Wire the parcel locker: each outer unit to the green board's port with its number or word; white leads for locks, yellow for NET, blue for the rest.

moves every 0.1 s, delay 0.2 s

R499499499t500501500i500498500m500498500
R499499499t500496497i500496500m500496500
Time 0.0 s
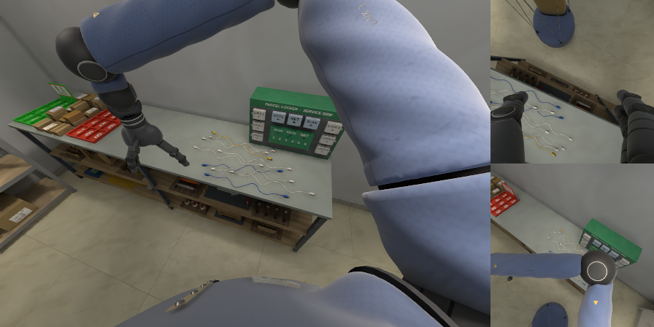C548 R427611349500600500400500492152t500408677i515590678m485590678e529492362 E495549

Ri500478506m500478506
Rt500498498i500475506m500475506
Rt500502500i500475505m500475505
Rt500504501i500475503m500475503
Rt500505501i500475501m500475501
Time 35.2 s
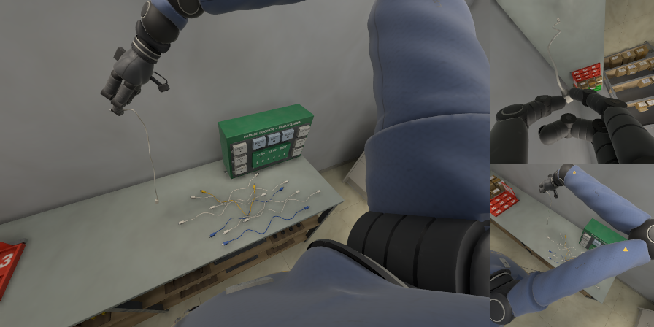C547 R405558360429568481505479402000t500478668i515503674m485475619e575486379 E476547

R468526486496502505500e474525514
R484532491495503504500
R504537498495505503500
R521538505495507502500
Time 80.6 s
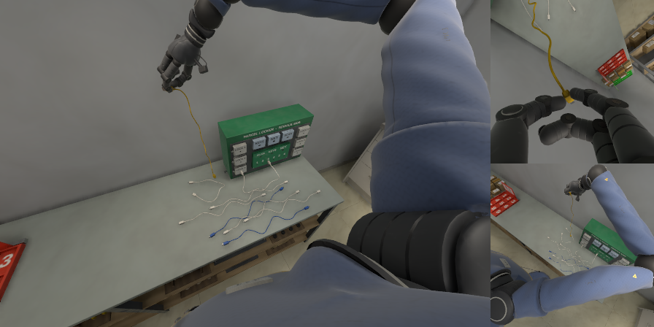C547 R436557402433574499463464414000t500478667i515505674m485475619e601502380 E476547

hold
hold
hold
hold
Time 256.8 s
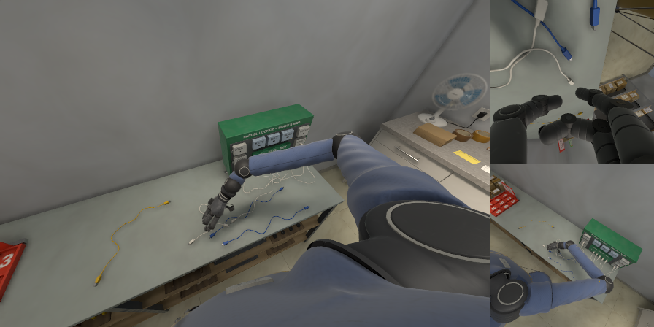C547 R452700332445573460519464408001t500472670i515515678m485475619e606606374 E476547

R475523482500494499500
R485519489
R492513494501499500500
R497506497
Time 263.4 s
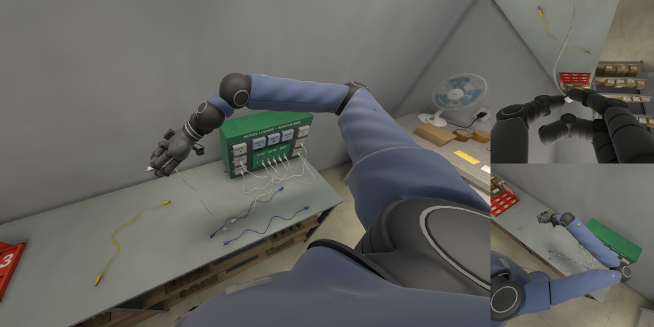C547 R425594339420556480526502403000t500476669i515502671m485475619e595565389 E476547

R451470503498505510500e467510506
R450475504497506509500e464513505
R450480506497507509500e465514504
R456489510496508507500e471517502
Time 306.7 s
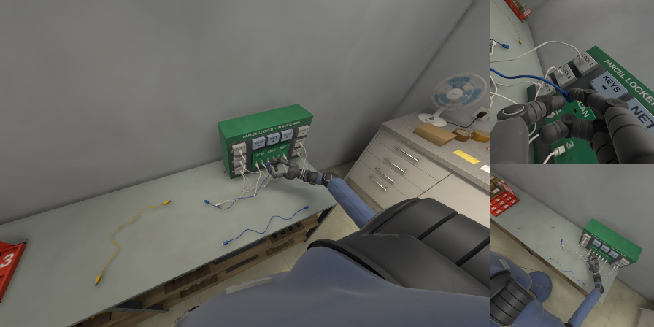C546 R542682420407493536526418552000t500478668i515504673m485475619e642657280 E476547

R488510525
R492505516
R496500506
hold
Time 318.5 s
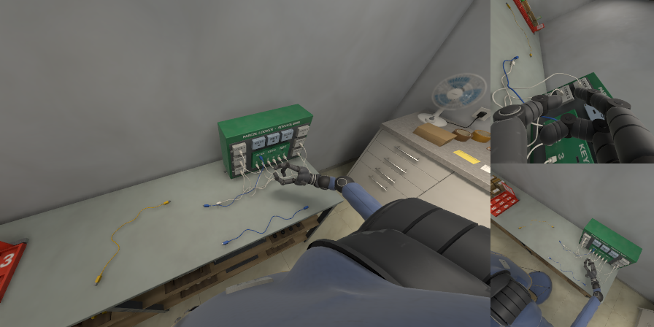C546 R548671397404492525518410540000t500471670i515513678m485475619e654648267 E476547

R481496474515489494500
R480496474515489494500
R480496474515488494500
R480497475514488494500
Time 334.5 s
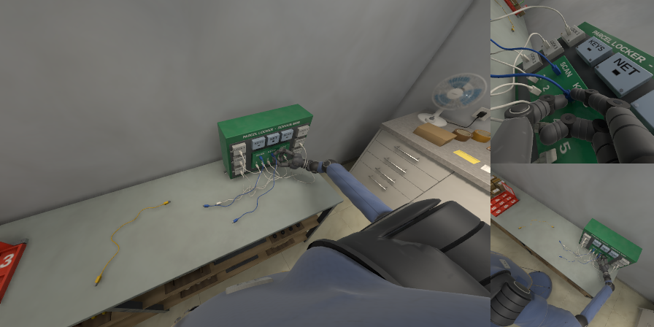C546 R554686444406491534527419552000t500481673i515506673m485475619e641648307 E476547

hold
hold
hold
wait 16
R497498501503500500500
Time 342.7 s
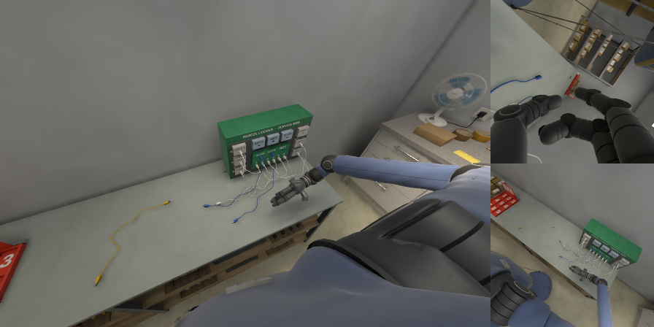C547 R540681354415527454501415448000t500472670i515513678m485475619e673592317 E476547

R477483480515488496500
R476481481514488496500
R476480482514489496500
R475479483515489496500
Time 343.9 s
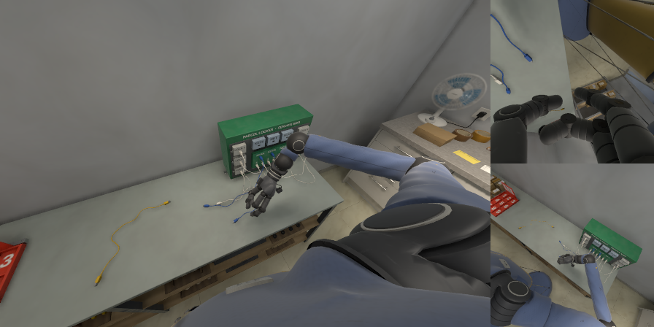C547 R507671337449571452527460412000t500472670i515513678m485475619e652608339 E476547

R483545512503498499500
R486547514
R488549516
R490548517
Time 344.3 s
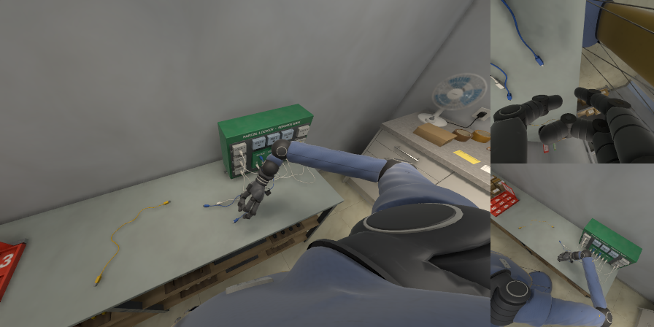C547 R500689342452574453531464412000t500472670i515513678m485475619e641617344 E476547

R492543515
R493536512
R495526508
R498516505
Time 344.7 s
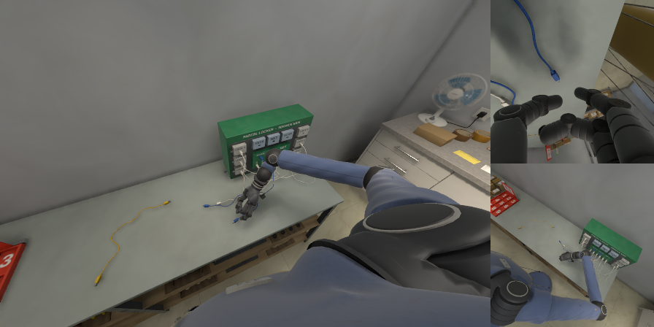C547 R497706349452574453531464412000t500472670i515513678m485475619e635624344 E476547

R499506502
R499501499
hold
hold
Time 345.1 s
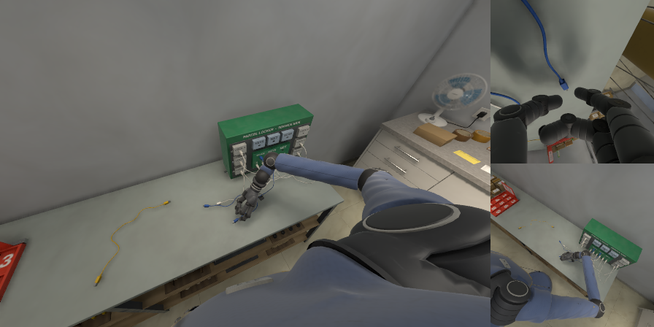C547 R496713351452574453530464412000t500472670i515513678m485475619e632628344 E476547

R497503498
R495507497
R493512496499500499500
R494515496
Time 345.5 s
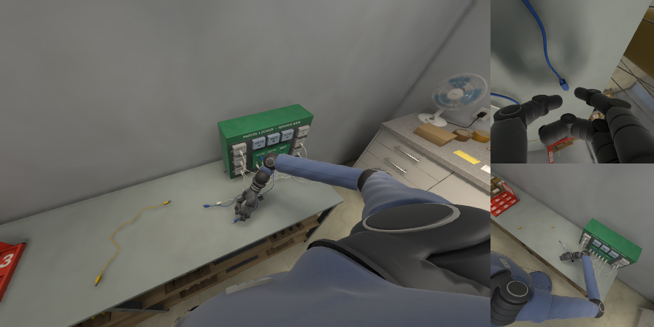C547 R495714350452574453530464412000t500472670i515513678m485475619e631629343 E476547

R495515496
R498512498
R500508499
R500504499
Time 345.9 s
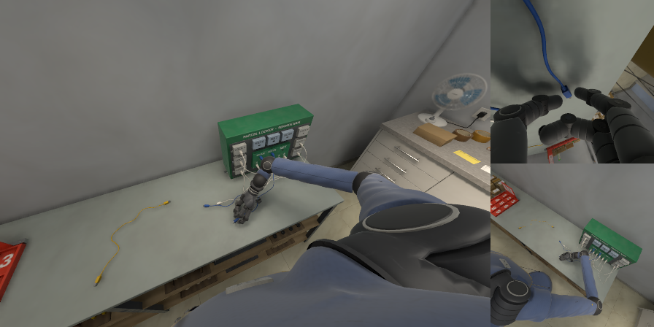C547 R493721349452574452530463412000t500472670i515513678m485475619e628632343 E476547

R499501499
hold
hold
R500499499
hold
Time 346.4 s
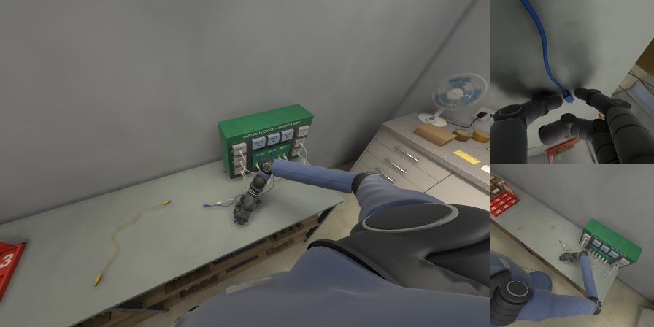C547 R493722349452574453530463412000t500472670i515513678m485475619e628633343 E476547

hold
hold
R500499499
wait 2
Rt500507499i500495498
Ri500482491
Ri500480490
Rt500503500
Rt500506497
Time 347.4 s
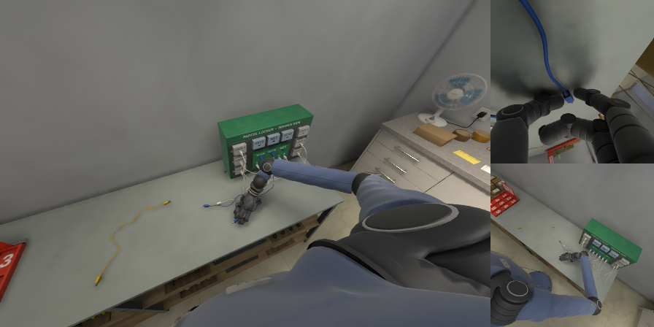C547 R493722349452574453530463412000t500477669i515508676m485475619e628633343 E476547

Rt500509495
hold
Rt500510495
Rt500511494
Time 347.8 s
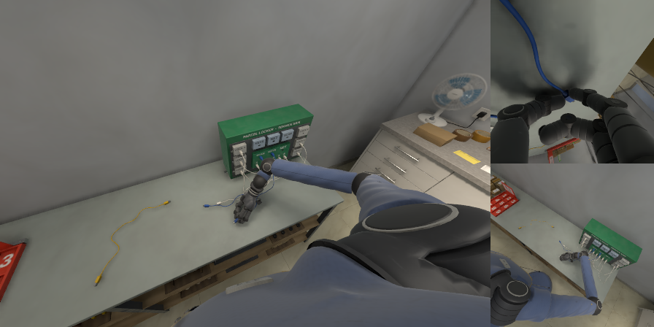C547 R493722350452574453530463412000t500477669i515504674m485475619e628633343 E476547

hold
hold
hold
hold
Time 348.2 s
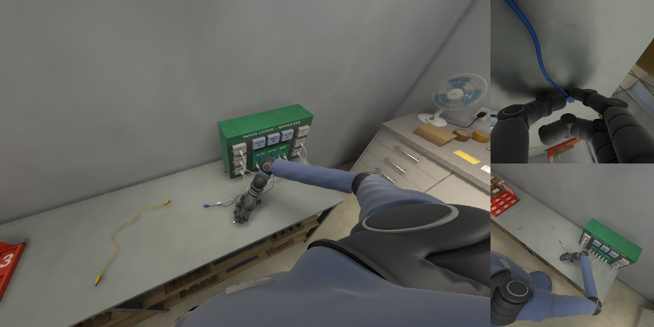C547 R493722350452574453530463412000t500479667i515505674m485475619e628633343 E476547

hold
R500494497
R501487494
R503477491
R504467488
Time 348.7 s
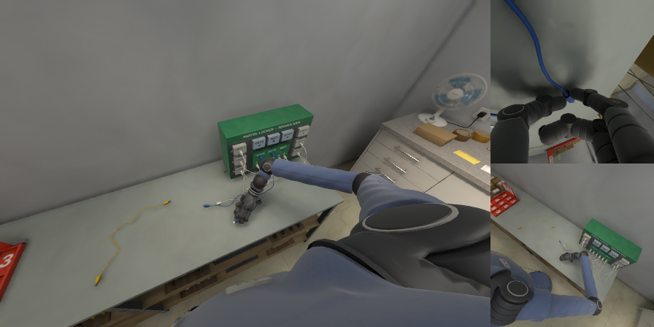C547 R494721349452574453530463412000t500479667i515505674m485475619e628632343 E476547

R505458486
R505452486
R505449486
R505448486
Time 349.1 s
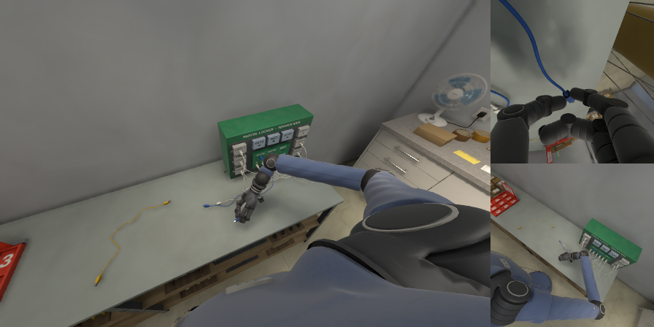C547 R496704344452574454529464412000t500479667i515505674m485475619e635625343 E476547

R504448487
R505448489e514470509
R506451492497501501500e515463511
R507454495495502501500
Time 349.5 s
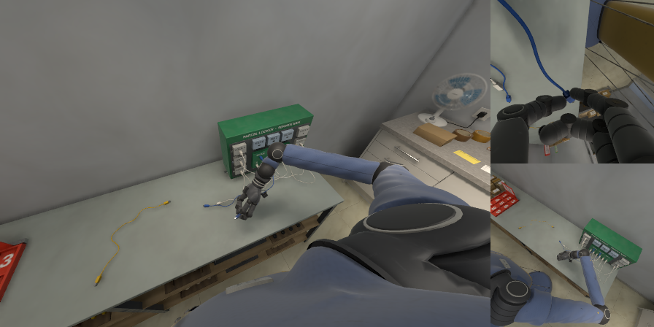C547 R498683339452575454529464411000t500479667i515505674m485475619e641615345 E476547

R508460499492504502500
R509466503490507502500
R510472507487509503500
R511477510485510504500
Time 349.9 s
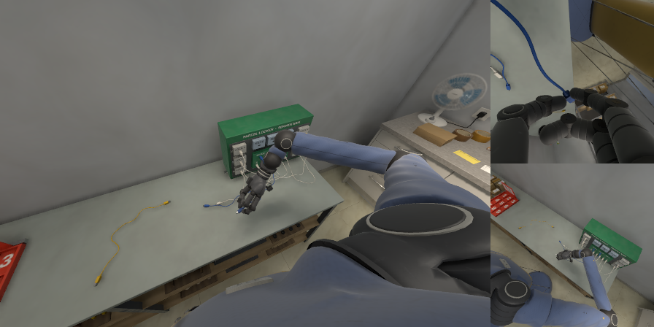C547 R502666339448569451524456413000t500479667i515505674m485475619e648604346 E476547

R512481514484511504500e522489481
R512484517484511504500e521491481
R513488518485511504500
R513490519485511504500
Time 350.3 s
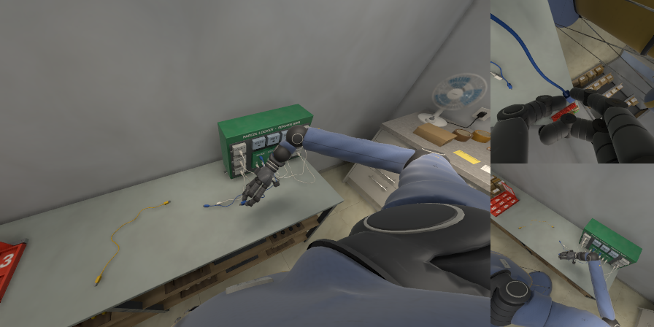C547 R506658344438557446515441420000t500479667i515505674m485475619e655600341 E476547

R514492521485512504500
R514495521485512504500
R514496522485512504500
R513498522485511503500
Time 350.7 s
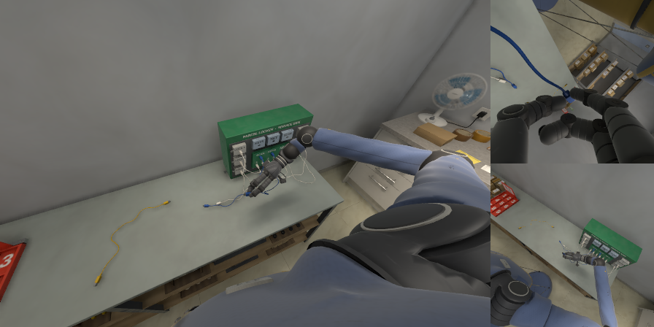C547 R512653354425540447505424435000t500479667i515505674m485475619e663594333 E476547

R513499522485511503500
R513500521485512504500
R513501521485512504500
R513502521485512503500
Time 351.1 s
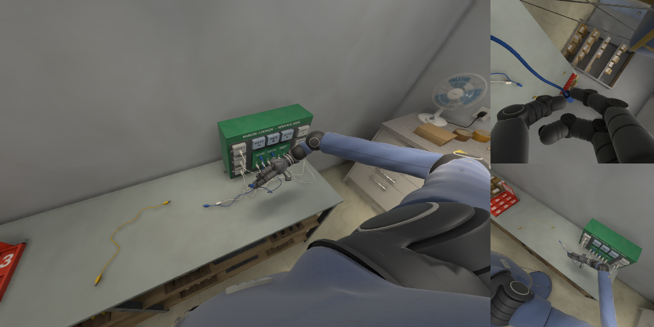C547 R517652364415525453500412453000t500479667i515505674m485475619e668593327 E476547

R512502522486512503500
R512502522486512504500
R512502521485511504500
R512503521485511504500
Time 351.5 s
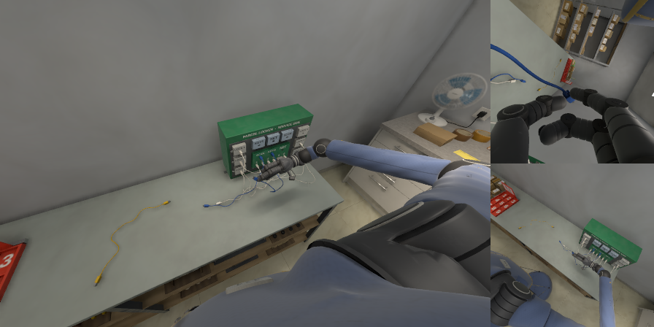C547 R522653373408514462498404471000t500479667i515505674m485475619e670594323 E476547

R511503522485512503500
R511503521485512503500
R511502521485512504500
R511503521486512504500
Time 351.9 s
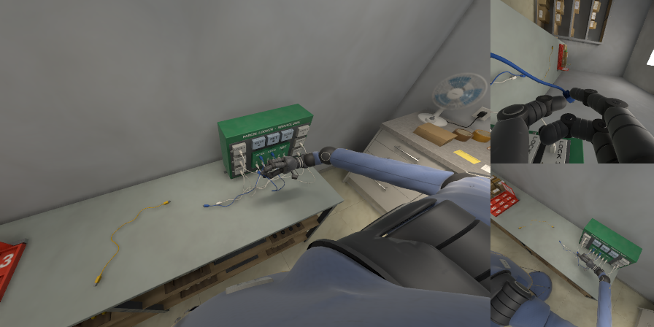C547 R527654383403502476499400493000t500479667i515505674m485475619e671600315 E476547

R511503522486512503500
R510502522485512503500
R510502521485512504500
R510503522485512504500
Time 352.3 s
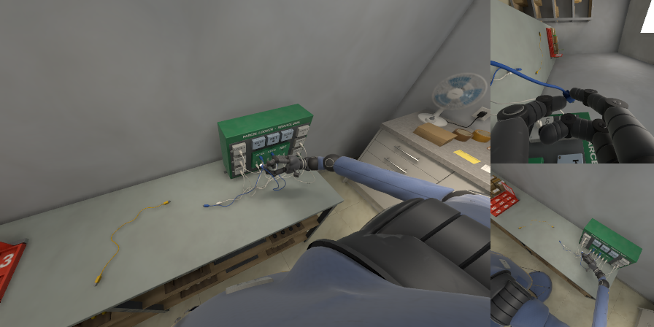C547 R532656395400494494505402517000t500479667i515505674m485475619e671613303 E476547

R509503522485512503500
R508502522485512503500
R507502522486512503500
R505502524486512504500
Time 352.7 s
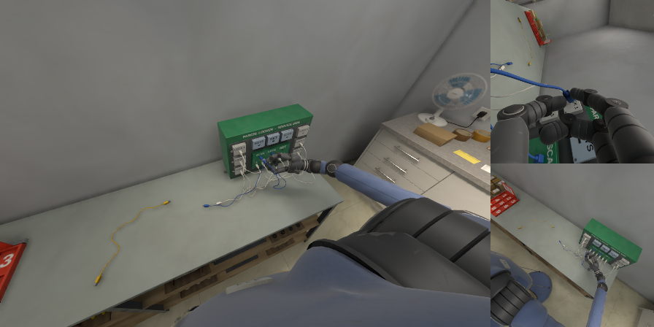C546 R537658405401490513514408537000t500479667i515505674m485475619e668624293 E476547

R501503528487511503500
R496503531489509502500
R492502531491507502500
R490502529494505501500
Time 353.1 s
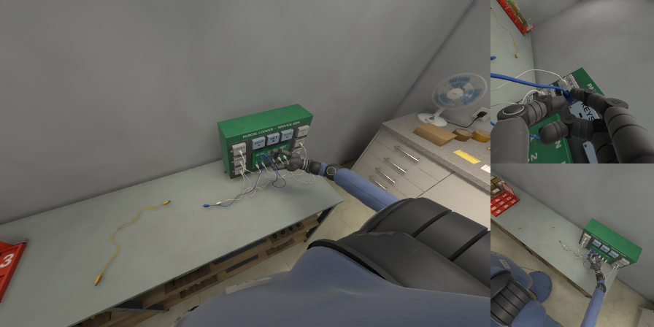C546 R538659416405490528523416549000t500479667i515505674m485475619e663633289 E476547

R491501522497503500500e488507515
R493499514e493502513
R496498505
hold
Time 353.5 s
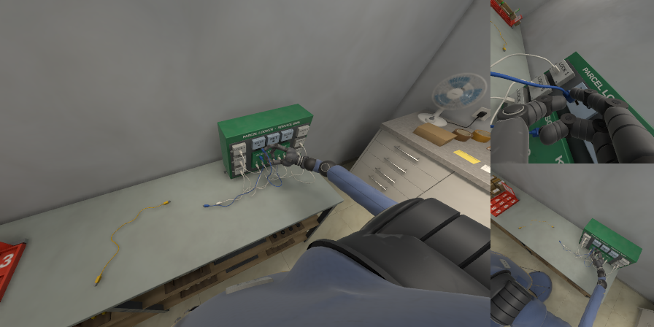C547 R535661428406490534528421554000t500479667i515505674m485475619e656639293 E476547

hold
hold
hold
hold
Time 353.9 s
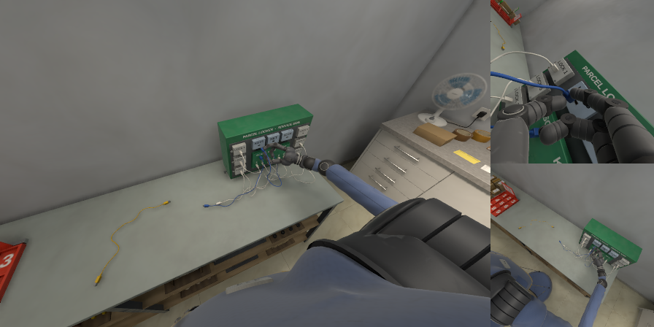C546 R534661429407491534528420554000t500479667i515505674m485475619e656639295 E476547

hold
hold
hold
hold
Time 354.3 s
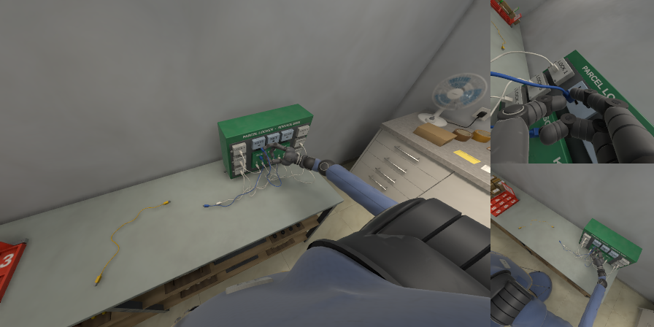C547 R534661429407491534528420554000t500479667i515505674m485475619e656639295 E476547

R497498502501501501500
R495498505502501501500
R493498508
R493498509501500501500
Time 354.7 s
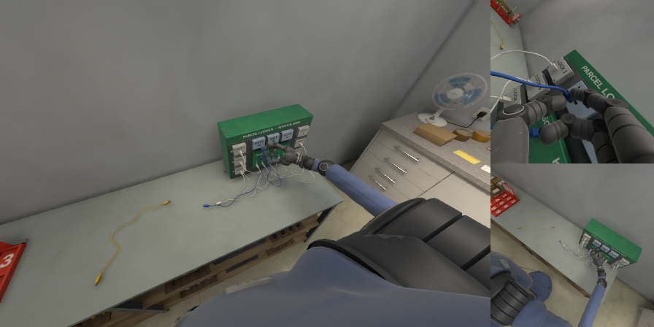C546 R533661430407489535529420553000t500479667i515505674m485475619e654641295 E476547

R494498508
R496498506
R497497503
R498498501
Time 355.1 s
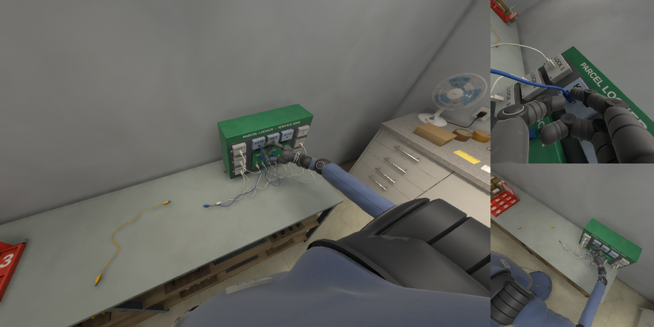C547 R531661434407488535530420552000t500479667i515505674m485475619e652642298 E476547

hold
hold
hold
hold
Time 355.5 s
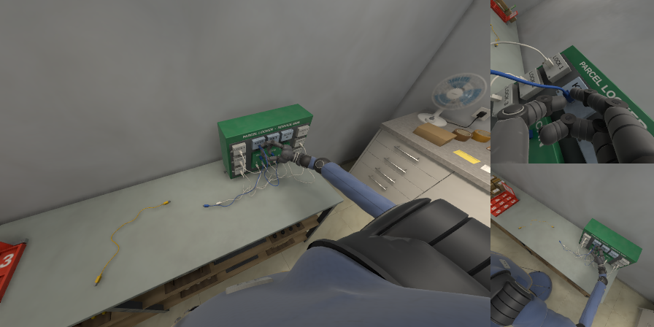C546 R531660435407488535530420552000t500479667i515505674m485475619e651642300 E476547

hold
hold
hold
hold
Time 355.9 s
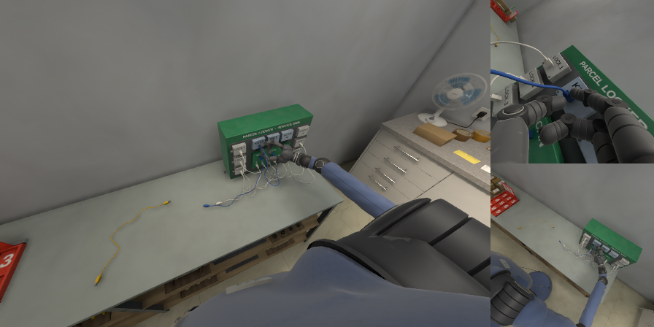C546 R531660435407488535530420552000t500479667i515505674m485475619e651642300 E476547

hold
hold
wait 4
Rt500512501
Rt500517500
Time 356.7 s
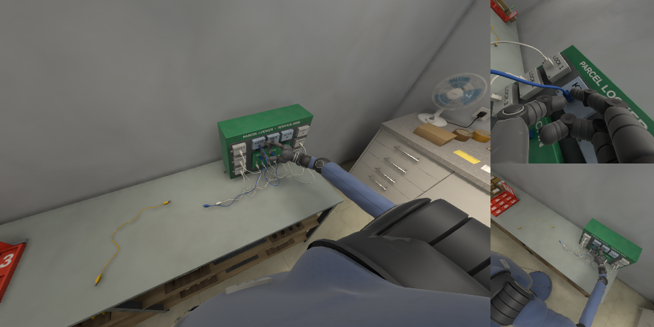C546 R531660435407488535530420552000t500479667i515505674m485475619e651642300 E476547

Rt500517499
Ri500485493
R498497500501501500500i500483491
hold
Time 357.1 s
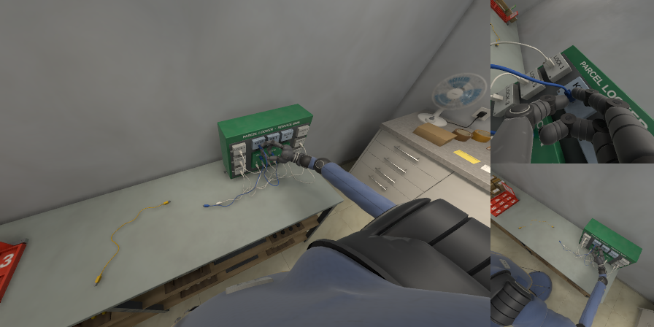C546 R531661434407488535529420552000t500483672i515508676m485475619e651642299 E476547

hold
hold
hold
hold
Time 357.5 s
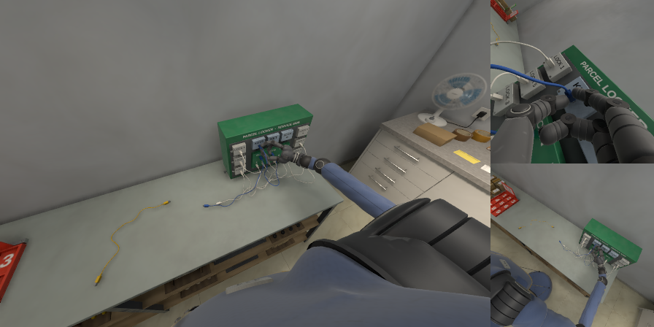C546 R531661434407489535529420552000t500483672i515508676m485475619e651642299 E476547

R497498501502500501500
R497499502503500502500
R496499503503500502500
R496498505
R495498505
